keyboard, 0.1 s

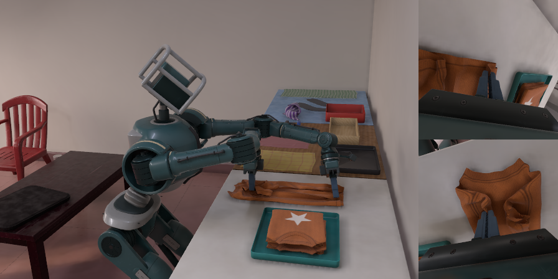R 143 743 1678, 0 100 0, 26 0 97, 2. L 448 747 1589, 6 86 -51, -21 -49 -85, 4. Base. Camera 781, -1 31 95, 100 3 0

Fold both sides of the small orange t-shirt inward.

R> r1 s3 x2 L> a1 r1 s2 z2
